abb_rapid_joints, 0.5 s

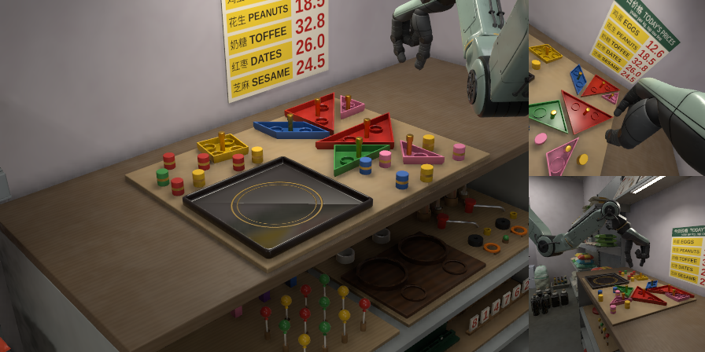R joints 56 38 84 20 -89 -29, 534 -520 222, 1 -1 -100, 93 -37 2, 19, tips 20 29 149, 21 82 150, 8 52 90, -13 48 80. Torso joints 745. Base. Camera -104 876 726, 54 -71 -46, -81 -59 -4
MoveAbsJ [56.1,37.9,83.8,20.2,-88.8,-29.2], vmax, fine, tool0;
g_MoveTo 19.3;
Set_thumb [19.6,28.5,148.9];
Set_index [20.5,81.6,150.2];
Set_middle [7.5,52.2,89.9];
Set_ring [-13.2,48.4,80.0];
Set_torso [745.1];
Set_base [0.0,0.0,0.0];

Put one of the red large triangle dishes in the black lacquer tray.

MoveAbsJ [51.4,34.5,81.8,11.4,-79.0,-17.2], vmax, fine, tool0;
g_MoveTo 4.5;
Set_thumb [20.1,40.7,146.5];
Set_index [21.9,69.0,147.5];
Set_middle [8.2,52.2,87.8];
Set_ring [-13.3,48.4,78.0];
